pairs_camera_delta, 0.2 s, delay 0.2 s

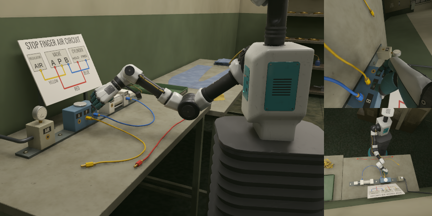R -303 5 1389, -63 60 50, -40 30 -86, 14, tips 15 26 124, 15 68 125, 6 43 73, -10 40 66, -21 39 59. Base. Camera 557, 3 -95 -31

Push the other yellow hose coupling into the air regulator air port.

position x=+1 y=+0 z=+1 rotation rx=+0.0 ry=+0.0 rz=+0.1 thumb thumb_x=+1 thumb_y=+0 thumb_z=+0 index index_x=+1 index_y=-1 index_z=+0 middle middle_x=+0 middle_y=+0 middle_z=+0 ring ring_x=+0 ring_y=+0 ring_z=+0 little little_x=+0 little_y=+0 little_z=+0 | base forward=+4 left=+8 turn_left=+3.7
